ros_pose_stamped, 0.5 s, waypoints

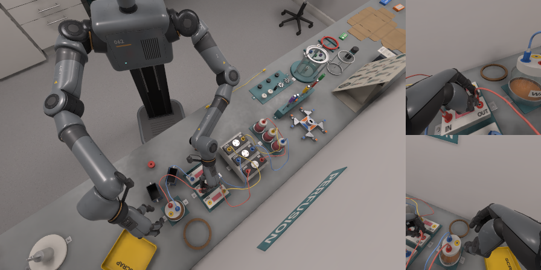R 782 -77 1037, -13 34 -93, 93 36 0, 33, tips 17 22 124, 26 71 125, 6 71 125, -13 40 67. L 710 130 851, 19 -39 -90, -93 -36 -4, 0, tips 17 -43 122, 25 -62 127, 6 -33 114, -14 -43 56. Base. Camera 823 42 1780, -37 16 -92, 28 96 6
right_pose: {position: {x: 0.7819, y: -0.0774, z: 1.0366}, orientation: {x: -0.554, y: -0.812, z: -0.107, w: 0.153}}
right_gripper: {position: 0.0326}
right_thumb: {thumb_x: 0.0170, thumb_y: 0.0221, thumb_z: 0.1239}
right_index: {index_x: 0.0257, index_y: 0.0711, index_z: 0.1246}
right_middle: {middle_x: 0.0056, middle_y: 0.0712, middle_z: 0.1245}
right_ring: {ring_x: -0.0131, ring_y: 0.0405, ring_z: 0.0667}
left_pose: {position: {x: 0.7100, y: 0.1297, z: 0.8512}, orientation: {x: 0.803, y: -0.553, z: 0.194, w: 0.109}}
left_gripper: {position: 0.0000}
left_thumb: {thumb_x: 0.0166, thumb_y: -0.0429, thumb_z: 0.1225}
left_index: {index_x: 0.0248, index_y: -0.0621, index_z: 0.1270}
left_middle: {middle_x: 0.0056, middle_y: -0.0330, middle_z: 0.1138}
left_ring: {ring_x: -0.0135, ring_y: -0.0427, ring_z: 0.0564}
base: {forward: 0.0000, left: 0.0000, turn_left: 0.000}

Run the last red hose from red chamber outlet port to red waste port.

right_pose: {position: {x: 0.7820, y: -0.0774, z: 1.0366}, orientation: {x: -0.554, y: -0.812, z: -0.107, w: 0.153}}
right_gripper: {position: 0.0327}
right_thumb: {thumb_x: 0.0171, thumb_y: 0.0221, thumb_z: 0.1240}
right_index: {index_x: 0.0256, index_y: 0.0717, index_z: 0.1246}
right_middle: {middle_x: 0.0056, middle_y: 0.0720, middle_z: 0.1247}
right_ring: {ring_x: -0.0132, ring_y: 0.0405, ring_z: 0.0668}
left_pose: {position: {x: 0.7087, y: 0.1249, z: 0.8352}, orientation: {x: 0.799, y: -0.555, z: 0.208, w: 0.101}}
left_thumb: {thumb_x: 0.0257, thumb_y: -0.0819, thumb_z: 0.0984}
left_index: {index_x: 0.0218, index_y: -0.0192, index_z: 0.1020}
left_middle: {middle_x: 0.0056, middle_y: -0.0292, middle_z: 0.1104}
left_ring: {ring_x: -0.0134, ring_y: -0.0427, ring_z: 0.0563}
